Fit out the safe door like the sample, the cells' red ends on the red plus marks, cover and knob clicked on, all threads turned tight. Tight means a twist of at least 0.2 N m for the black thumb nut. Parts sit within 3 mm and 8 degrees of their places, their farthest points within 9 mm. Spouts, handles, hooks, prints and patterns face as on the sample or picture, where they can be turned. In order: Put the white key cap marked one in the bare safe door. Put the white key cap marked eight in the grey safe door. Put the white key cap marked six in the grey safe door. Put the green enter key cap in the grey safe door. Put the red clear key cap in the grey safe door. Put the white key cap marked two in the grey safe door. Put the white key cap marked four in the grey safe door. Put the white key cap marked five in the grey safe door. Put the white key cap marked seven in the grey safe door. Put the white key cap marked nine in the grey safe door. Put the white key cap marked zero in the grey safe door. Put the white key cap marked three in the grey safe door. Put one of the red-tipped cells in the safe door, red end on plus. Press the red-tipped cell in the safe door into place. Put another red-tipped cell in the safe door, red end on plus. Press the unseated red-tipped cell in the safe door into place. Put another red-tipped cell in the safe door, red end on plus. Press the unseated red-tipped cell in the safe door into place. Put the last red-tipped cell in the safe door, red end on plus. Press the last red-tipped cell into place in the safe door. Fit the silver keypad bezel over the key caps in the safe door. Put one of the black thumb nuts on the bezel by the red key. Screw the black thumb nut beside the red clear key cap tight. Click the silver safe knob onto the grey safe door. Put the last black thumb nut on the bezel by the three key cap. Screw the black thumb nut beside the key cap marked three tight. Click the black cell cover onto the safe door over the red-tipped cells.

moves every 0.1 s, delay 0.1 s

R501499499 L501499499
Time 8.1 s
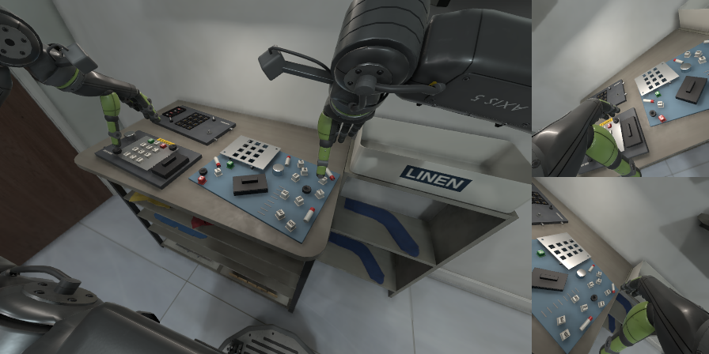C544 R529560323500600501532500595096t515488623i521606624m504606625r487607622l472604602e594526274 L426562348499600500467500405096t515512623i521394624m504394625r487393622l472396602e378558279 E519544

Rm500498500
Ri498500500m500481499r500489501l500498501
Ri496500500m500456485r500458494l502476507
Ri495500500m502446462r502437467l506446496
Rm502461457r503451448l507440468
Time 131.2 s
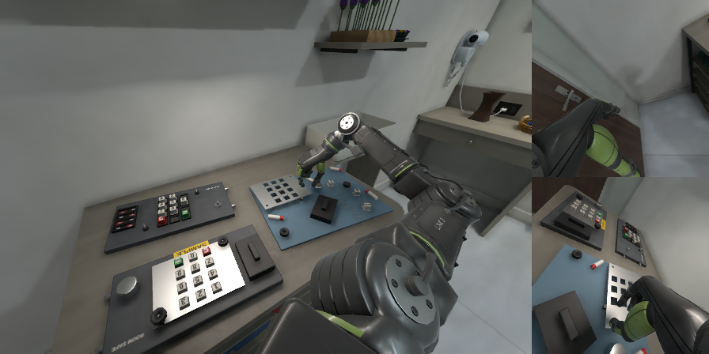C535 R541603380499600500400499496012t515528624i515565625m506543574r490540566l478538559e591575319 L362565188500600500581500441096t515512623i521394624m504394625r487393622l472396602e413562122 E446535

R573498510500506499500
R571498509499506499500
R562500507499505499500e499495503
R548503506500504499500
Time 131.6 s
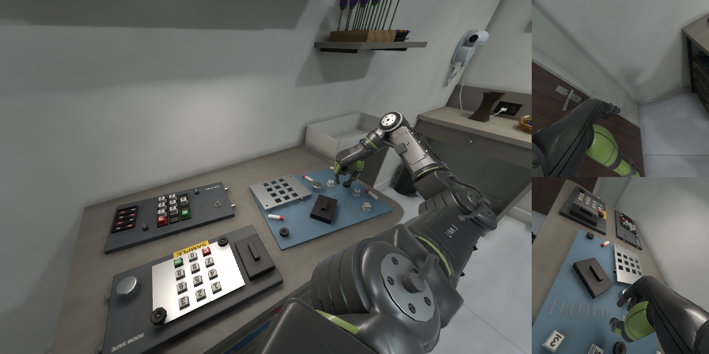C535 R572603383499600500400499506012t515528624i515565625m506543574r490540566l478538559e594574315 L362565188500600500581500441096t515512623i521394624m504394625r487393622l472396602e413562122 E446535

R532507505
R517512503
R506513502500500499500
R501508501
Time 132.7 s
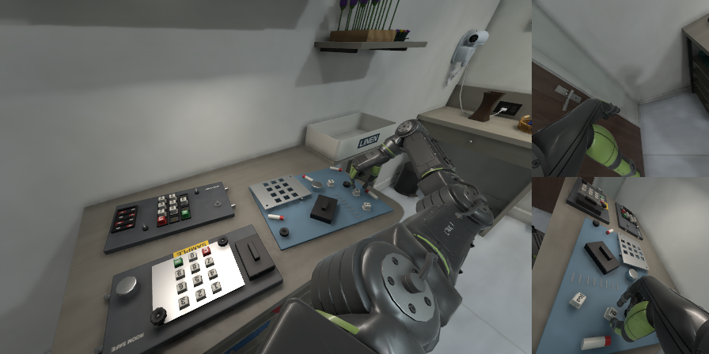C535 R584610385499600500400499508012t515528624i515565625m506543574r490540566l478538559e593574316 L362565188500600500581500441096t515512623i521394624m504394625r487393622l472396602e413562122 E446535

hold
hold
hold
R499503500500502500500i500501500
R499507500
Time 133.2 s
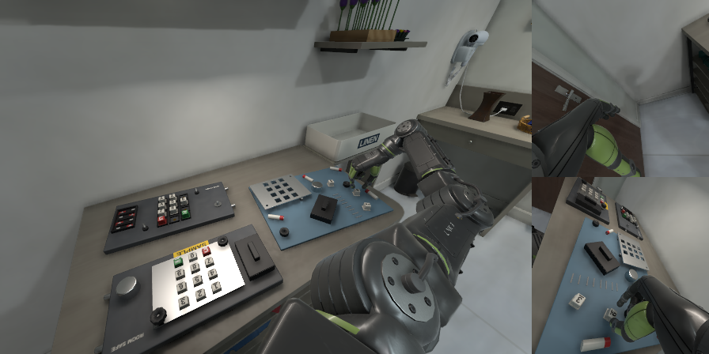C535 R584610385499600500400499509012t515528624i515565625m506543574r490540566l478538559e593574316 L362565188500600500581500441096t515512623i521394624m504394625r487393622l472396602e413562122 E446535

R499510500500501500500
R499510501
R499506500
hold
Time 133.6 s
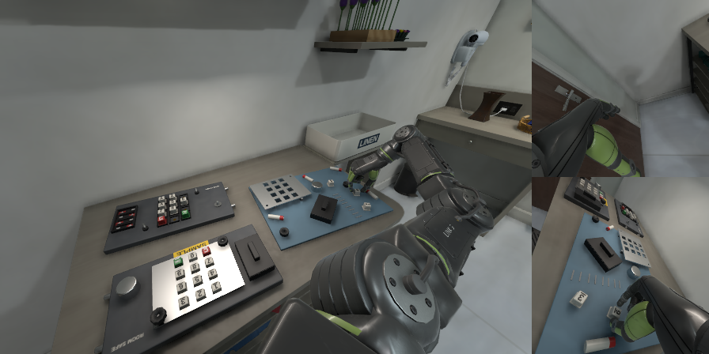C535 R584614385499600500401499510012t515528624i515566625m506543574r490540566l478538559e594576315 L362565188500600500581500441096t515512623i521394624m504394625r487393622l472396602e413562122 E446535

hold
hold
Rt500504500i501495500
hold
Rt500504500i500495500
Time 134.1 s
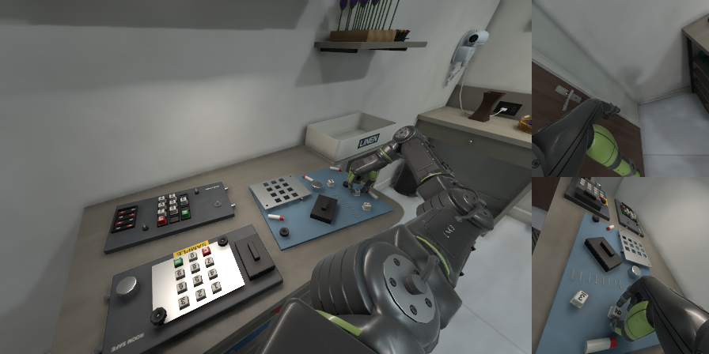C535 R584614385499600500401499510009t515530624i516564626m506543574r490540566l478538559e594576315 L362565188500600500581500441096t515512623i521394624m504394625r487393622l472396602e413562122 E446535

Rt500503500i500495500
Rt500501500i500497499
Rt500506498i501493497m500500498r500500498l501501499
Rt501510497i502489496m500500497r500500497l501500497
Rt501511497m500500497r500500497l501500497
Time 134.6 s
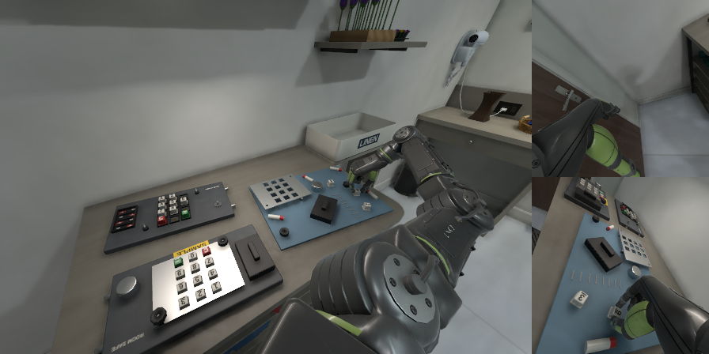C535 R584614385499600500401499510006t515531624i516560625m506543573r490540566l479539559e594576315 L362565188500600500581500441096t515512623i521394624m504394625r487393622l472396602e413562122 E446535

R499497500t501511497m500500497r500500497l501500497
R499494500m500500497r500500497
R497488500m500500497r500500497l500500498
R495480500m500500497r500500497l500500498
